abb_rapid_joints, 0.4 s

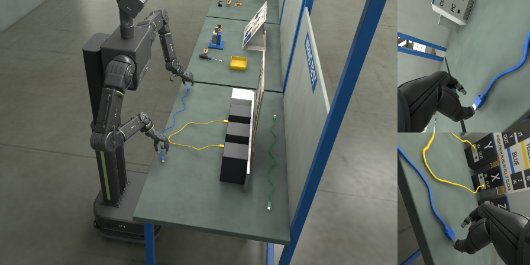R joints -6 50 -67 131 -33 -81 54, 259 -191 46, 14 -42 -90, 95 32 0, 17, tips 12 18 104, 13 60 105, 5 37 62, -9 34 55, -18 33 49. L joints 17 91 -87 113 -25 -47 98, 274 500 47, 0 44 -90, -100 -1 0, 17, tips 13 -19 104, 13 -60 105, 5 -37 62, -9 -33 56, -18 -33 50. Torso joints 837. Base. Camera 603 -1585 1329, -9 78 -62, 99 15 5
T_ROB_R: MoveAbsJ [-5.6,50.4,-67.4,130.9,-33.1,-80.9,53.7], vmax, fine, tool0;
T_ROB_R: g_MoveTo 17.3;
T_ROB_R: Set_thumb [12.5,18.4,104.3];
T_ROB_R: Set_index [12.6,59.8,105.3];
T_ROB_R: Set_middle [5.4,36.7,62.2];
T_ROB_R: Set_ring [-8.7,34.2,55.2];
T_ROB_R: Set_little [-18.3,33.4,49.5];
T_ROB_L: MoveAbsJ [17.2,91.0,-86.6,113.4,-24.8,-47.1,98.4], vmax, fine, tool0;
T_ROB_L: g_MoveTo 17.1;
T_ROB_L: Set_thumb [12.7,-18.5,104.4];
T_ROB_L: Set_index [13.1,-60.0,104.9];
T_ROB_L: Set_middle [5.0,-36.5,62.4];
T_ROB_L: Set_ring [-8.7,-33.4,55.7];
T_ROB_L: Set_little [-18.3,-33.1,49.7];
Set_torso [837.1];
Set_base [0.0,0.0,0.0];

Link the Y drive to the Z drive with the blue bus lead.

T_ROB_R: MoveAbsJ [-6.8,49.0,-66.2,127.8,-33.8,-78.3,54.1], vmax, fine, tool0;
T_ROB_R: g_MoveTo 16.8;
T_ROB_R: Set_thumb [12.7,18.1,104.3];
T_ROB_R: Set_index [12.5,59.7,105.3];
T_ROB_R: Set_middle [5.4,36.5,61.8];
T_ROB_R: Set_little [-18.1,33.4,49.6];
T_ROB_L: MoveAbsJ [16.8,88.3,-86.9,110.5,-25.8,-47.1,99.3], vmax, fine, tool0;
T_ROB_L: g_MoveTo 17.2;
T_ROB_L: Set_thumb [12.8,-18.5,104.4];
T_ROB_L: Set_index [13.0,-60.0,104.9];
T_ROB_L: Set_middle [4.7,-36.9,62.1];
T_ROB_L: Set_ring [-8.7,-33.3,55.7];
T_ROB_L: Set_little [-18.2,-33.3,49.4];
Set_base [0.1,0.0,0.0];
